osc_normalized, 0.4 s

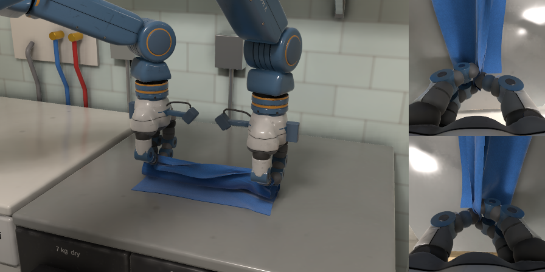R 529 -404 904, -1 -1 -100, 100 -2 -1, 0, tips 0 -8 109, 17 7 112, -16 7 112. L 547 -186 901, -1 -1 -100, -100 1 1, 0, tips 0 9 109, 16 -7 111, -16 -8 112. Camera -211 -559 1252, 88 32 -35, 34 -94 1

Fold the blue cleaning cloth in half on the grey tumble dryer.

[-0.150, -0.010, -0.093, 0.000, 0.000, 0.000, 1.00, 0.000, 0.000, 0.000, 0.000, 0.000, 0.000, 0.000, 0.000, 0.000, -0.157, -0.002, -0.073, 0.015, 0.007, 0.001, 1.00, 0.000, 0.000, 0.000, 0.000, 0.000, 0.000, 0.000, 0.000, 0.000]
